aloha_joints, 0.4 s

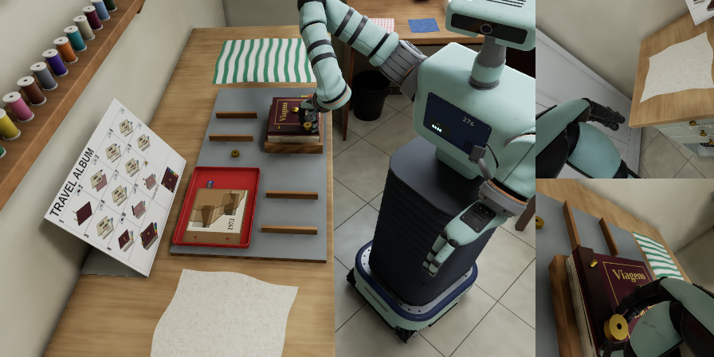R joints 132 83 -120 138 -128 125 -59, 345 -320 1015, 1 0 -100, -8 -100 0, 35, tips 13 15 105, 20 63 106, 6 63 105. L joints 104 83 -56 107 123 -109 85, 497 260 1205, 0 0 -100, -100 0 0, 81, tips 13 10 103, 18 -89 104, 3 -90 105. Torso joints 222. Base. Camera 903 391 1798, -32 -58 -75, -82 56 -8
[1.818, 1.455, -0.982, 1.873, 2.153, -1.900, 1.480, 1.00, 0.013, 0.010, 0.103, 0.018, -0.089, 0.104, 0.003, -0.090, 0.105, 2.310, 1.443, -2.103, 2.412, -2.238, 2.185, -1.023, 0.44, 0.013, 0.015, 0.105, 0.020, 0.063, 0.106, 0.006, 0.063, 0.105, 0.222, 0.000, 0.000, 0.000]

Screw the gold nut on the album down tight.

[1.818, 1.456, -0.982, 1.874, 2.154, -1.900, 1.481, 1.00, 0.013, 0.010, 0.103, 0.018, -0.089, 0.104, 0.003, -0.090, 0.105, 2.308, 1.441, -2.102, 2.408, -2.234, 2.186, -1.020, 0.27, 0.013, 0.022, 0.105, 0.020, 0.055, 0.106, 0.006, 0.056, 0.105, 0.222, 0.000, 0.000, 0.000]
